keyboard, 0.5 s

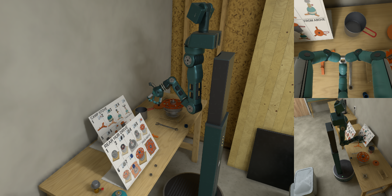R 25 763 1573, -42 86 27, 84 26 48, 13, tips 0 -15 135, 12 7 135, -13 7 135. Base. Camera 996, -1 42 91, 100 2 0

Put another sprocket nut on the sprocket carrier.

> d80 f12 w60 k7 e19 l6 x13
